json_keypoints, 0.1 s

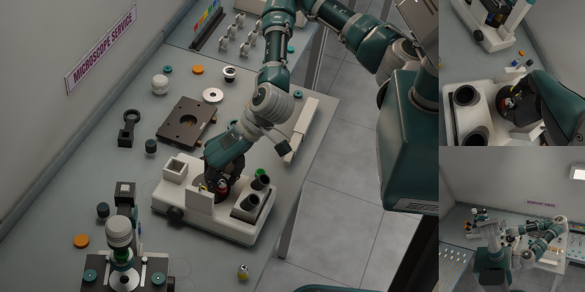R 410 -35 95, 0 1 -100, 89 46 1, 13, tips 16 27 124, 15 66 124, 7 45 69, -10 42 62, -22 40 56. Base. Camera 385 862 1186, 3 -68 -73, -99 -9 5
{"arm": {"points": [410.2, -36.5, 215.3, 395.7, -42.6, 95.2, 425.2, -27.5, 95.5], "thumb": [16.4, 27.3, 123.8], "index": [15.1, 66.1, 124.3], "middle": [6.5, 44.7, 69.4], "ring": [-9.8, 41.6, 62.0], "little": [-21.9, 40.4, 55.8]}, "base": [0.0, 0.0, 0.000]}

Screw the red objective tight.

{"arm": {"points": [410.4, -36.9, 215.0, 397.4, -42.2, 94.9, 424.0, -28.6, 95.1], "thumb": [3.0, 30.4, 123.7], "index": [27.0, 63.1, 124.3], "middle": [6.5, 44.6, 69.4], "ring": [-9.8, 41.6, 61.7], "little": [-21.6, 40.4, 55.4]}, "base": [-0.2, -0.1, 0.000]}
